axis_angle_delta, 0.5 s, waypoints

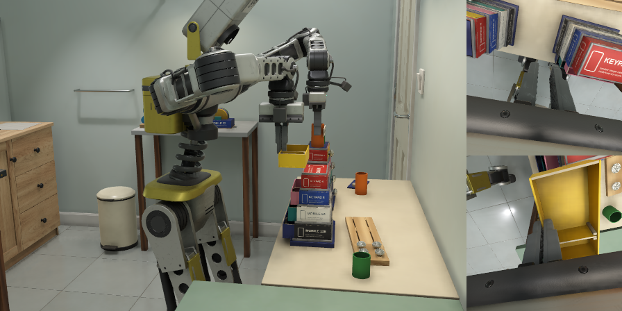R 321 -129 276, 1 0 -100, 98 17 1, 1. L 352 136 280, 1 0 -100, 19 -98 0, 17. Base. Camera 733 -1475 577, -37 90 -22, 93 37 -2

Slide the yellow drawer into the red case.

right position: -5.3 8.4 -3.1; rotation: -0.32 0.38 0.87 0.9; gripper: 0.0
left position: 0.0 0.0 0.0; rotation: -0.99 -0.11 0.01 0.1
base: 0.0 0.0 0.0
